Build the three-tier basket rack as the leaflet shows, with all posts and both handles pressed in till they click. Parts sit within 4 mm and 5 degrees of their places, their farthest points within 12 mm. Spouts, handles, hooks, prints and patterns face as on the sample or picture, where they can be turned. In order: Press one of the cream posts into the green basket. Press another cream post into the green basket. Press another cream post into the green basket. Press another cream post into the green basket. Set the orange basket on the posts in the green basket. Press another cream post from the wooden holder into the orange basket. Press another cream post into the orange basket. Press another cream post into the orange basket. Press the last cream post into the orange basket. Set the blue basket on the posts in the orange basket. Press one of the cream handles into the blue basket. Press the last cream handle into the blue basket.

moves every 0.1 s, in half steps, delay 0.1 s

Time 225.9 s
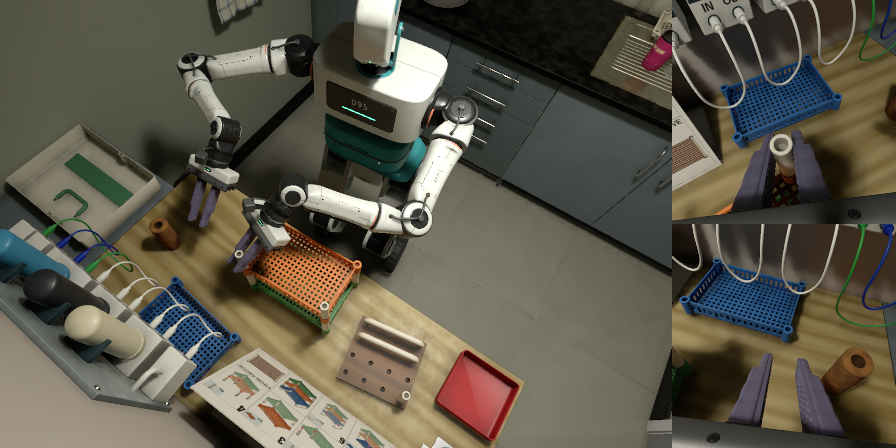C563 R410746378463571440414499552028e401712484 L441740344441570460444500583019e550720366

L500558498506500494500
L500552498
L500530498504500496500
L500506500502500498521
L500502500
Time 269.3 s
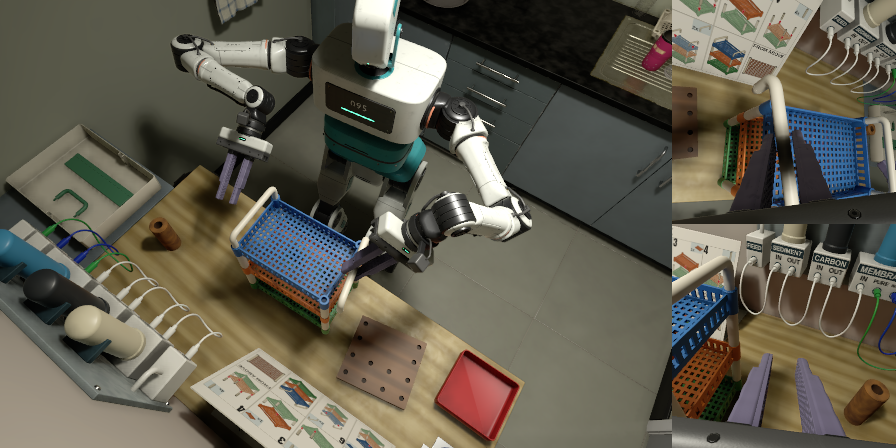C563 R434725382467550420407500538028e401698487 L511702326436576492426441531020e603703359

L494502510500524500500
L496508506500512500500
L498508502500504500500
hold
hold
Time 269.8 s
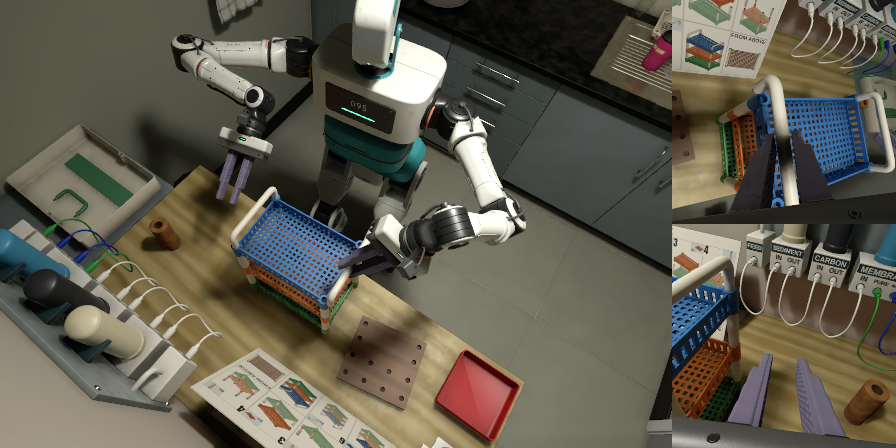C563 R434725382467550420407500538028e401698487 L510703328436576502431441542020e599703358

L492504508
L486508518
L484510520
L484512518
L490516512
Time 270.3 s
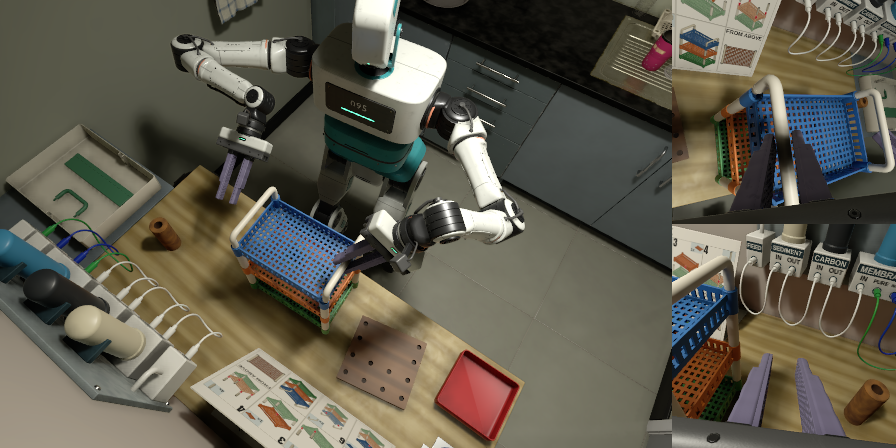C563 R434725382467550420407500538028e401698487 L507705331436576502431441542020e599704358

L496518504500502500500
L500518500
L500518500
L500518500
L500512500
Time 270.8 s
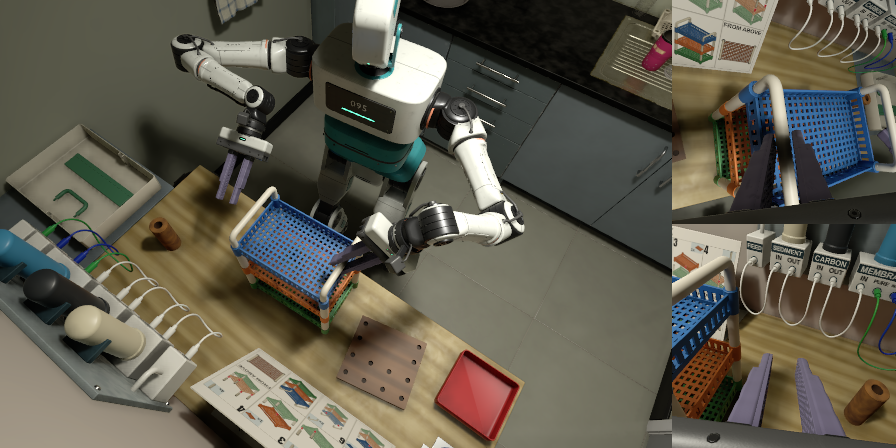C563 R434725382467550420407500538028e401698487 L506710332436576502431441543020e600707358

hold
hold
L498522498502500496500
L496534498502500494500
L496542498500500492500
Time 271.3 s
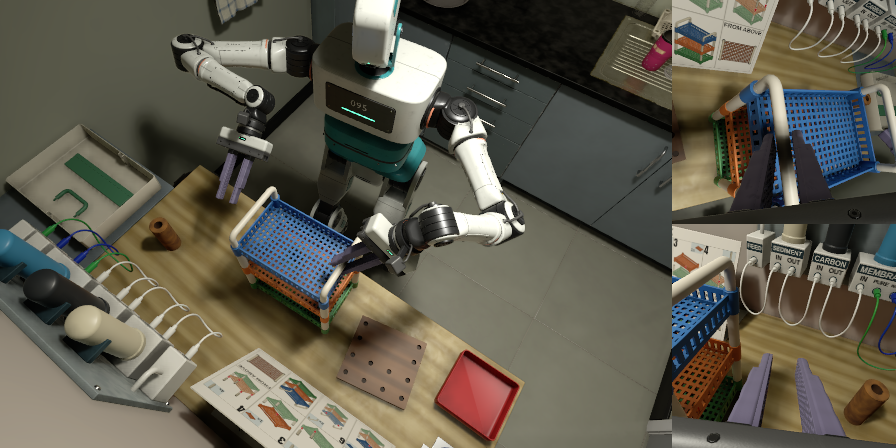C563 R434725383467550420407500538028e401698487 L506710332435576502432441543020e600707358

L496548498502500492500
L496550498502500492500
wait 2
L498528498502500496500
L500508500502500500500
L500498500
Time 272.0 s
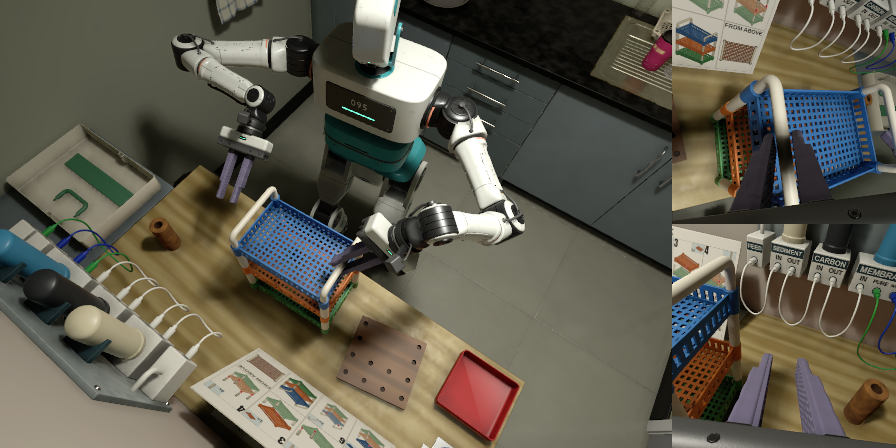C563 R434725383467550420407500538028e401698487 L506710332436576501431441543020e600707358

L500490500
L500490502502500500500
L498492502
hold
hold
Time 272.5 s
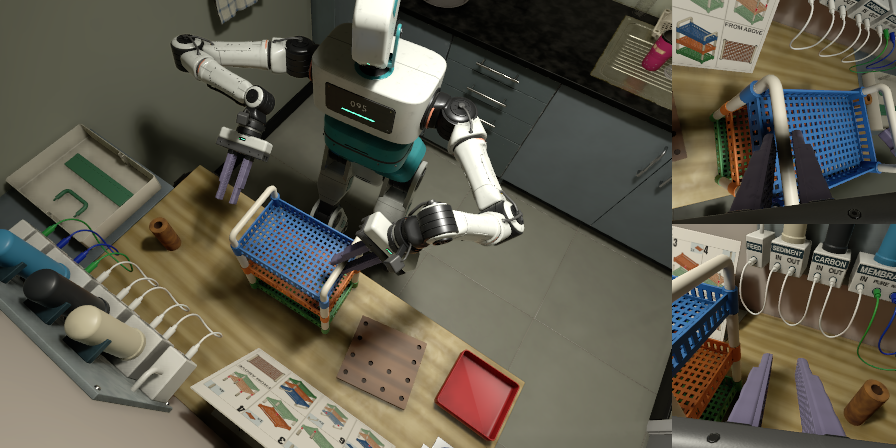C563 R434725382467550420407500538028e401698487 L506709333436577502431442543020e599706358

hold
hold
L500504500
L500510500500500502515
hold
hold
